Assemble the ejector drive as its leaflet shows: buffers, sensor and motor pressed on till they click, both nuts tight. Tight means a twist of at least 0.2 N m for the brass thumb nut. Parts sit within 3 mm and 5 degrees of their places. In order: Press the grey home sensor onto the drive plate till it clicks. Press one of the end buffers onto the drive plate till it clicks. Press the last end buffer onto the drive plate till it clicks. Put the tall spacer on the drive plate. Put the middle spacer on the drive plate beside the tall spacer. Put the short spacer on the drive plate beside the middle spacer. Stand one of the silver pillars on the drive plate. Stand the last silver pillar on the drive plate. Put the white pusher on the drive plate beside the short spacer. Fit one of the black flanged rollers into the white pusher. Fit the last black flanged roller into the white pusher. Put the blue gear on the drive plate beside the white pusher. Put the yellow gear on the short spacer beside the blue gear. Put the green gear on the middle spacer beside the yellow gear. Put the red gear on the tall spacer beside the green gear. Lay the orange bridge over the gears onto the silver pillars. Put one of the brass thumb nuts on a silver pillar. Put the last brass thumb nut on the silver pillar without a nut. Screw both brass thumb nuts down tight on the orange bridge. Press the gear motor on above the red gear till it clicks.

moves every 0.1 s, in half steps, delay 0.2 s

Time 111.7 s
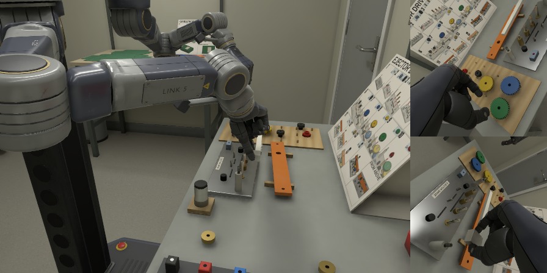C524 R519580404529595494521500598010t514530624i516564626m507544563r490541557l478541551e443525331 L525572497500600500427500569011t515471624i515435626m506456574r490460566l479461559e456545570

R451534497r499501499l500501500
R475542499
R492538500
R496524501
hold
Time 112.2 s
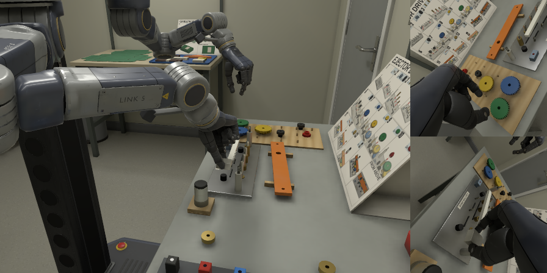C524 R508588404529596494522500598010t514530624i516564626m507545563r490543556l478542551e434527328 L525572497500600500427500569011t515471624i515435626m506456574r490460566l479461559e456545570

hold
hold
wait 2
R500500500
hold
hold
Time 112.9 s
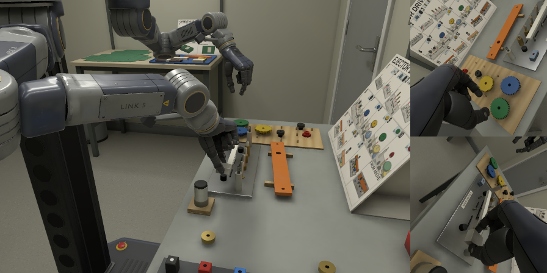C524 R508589404529596494522500598010t514530624i516564626m507545563r490543556l478542551e434528328 L525572497500600500427500569011t515471624i515435626m506456574r490460566l479461559e456545570

R498498501
Rt502513497
hold
R499508498501502498500
R503522497506504492500
R505532495508504491500
R503534495
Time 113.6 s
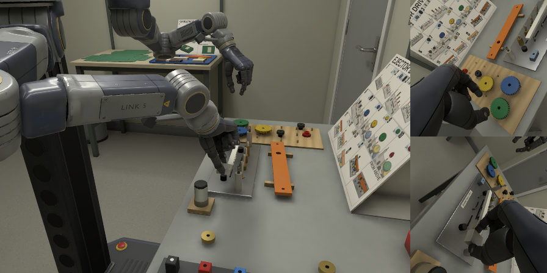C524 R508590404530595495523498597010t514530624i516564626m507545563r490543556l478542551e433531328 L525572497500600500427500569011t515471624i515435626m506456574r490460566l479461559e456545570

R499524498e501512504
R498510501e502502501
Re502496499
hold
hold
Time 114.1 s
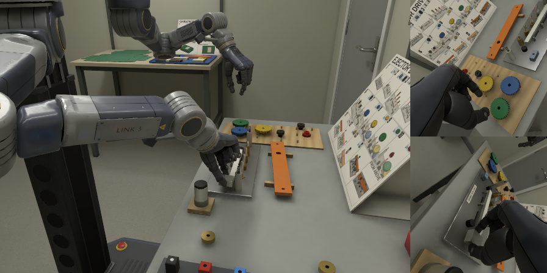C524 R509596403532595497524495597010t514530624i516564626m507545563r490543556l478542551e431534329 L525572497500600500428500569011t515471624i515435626m506456574r490460566l479461559e456545570

R498500501500498494500
R496502501499498490500
hold
Rt503513496
hold
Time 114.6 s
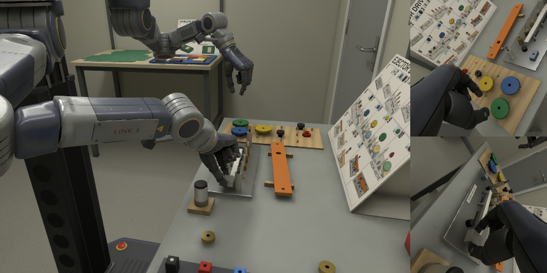C524 R509597403536593497523494597010t514530624i516564626m507545563r490543556l478542551e429535329 L525572497500600500427500569011t515471624i515435626m506456574r490460566l479461559e456545569

hold
R499500498
R499502498501500502500
R499504498
R499506498
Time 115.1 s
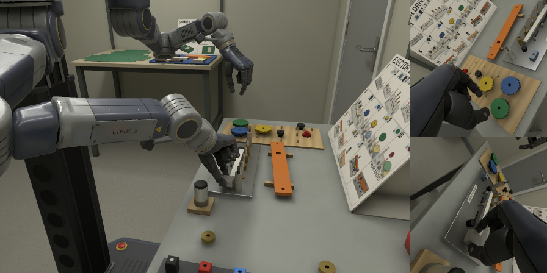C524 R509597403536593497523494597010t516530624i516564626m507545563r490543556l478542551e430535329 L525572497500600500427500569011t515471624i515435626m506456574r490460566l479461559e456545569

R498508501
R498508501
R498506501
hold
hold
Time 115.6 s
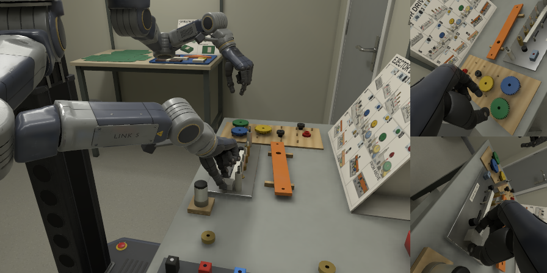C524 R509599403536593497523494597010t516529624i516564626m507545563r490543556l478542551e430537330 L525572497500600500427500569011t515471624i515435626m506456574r490460566l479461559e456545569

R498502499
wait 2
R498500501
R498494499500498500500
R499492498500496500500
R498496501501492498500
R497500503501492498500
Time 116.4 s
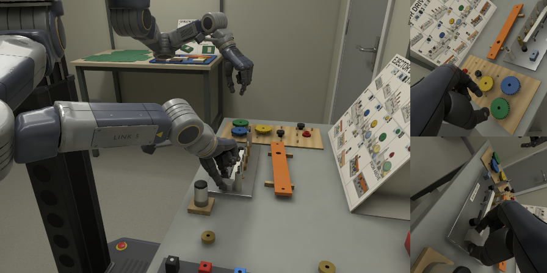C524 R509598402536593498522494597010t516529624i516564626m507545563r490543556l478542551e429537329 L525572497500600500427500569011t515471624i515435626m506456574r490460566l479461559e456545569

R498502501500496500500
R498502501
R498504501500502500500t500513497i501485495
R498504501500504500500
hold
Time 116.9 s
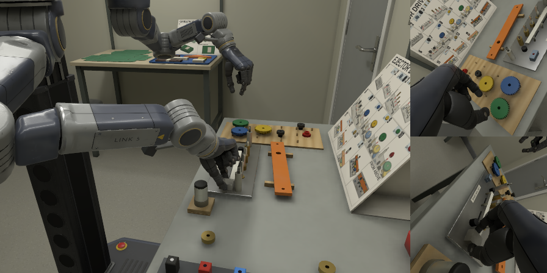C524 R509599403536593499518494598010t516529624i516564626m507545563r490543556l478542551e429538330 L525572497500600500427500569011t515471624i515435626m506456574r490460566l479461559e456545570

R499500498
hold
hold
Rt501508498i501492498 L515508487500510500500t500507500i500493500
Rt500501500i500499500 L537520475500522500500t500508500
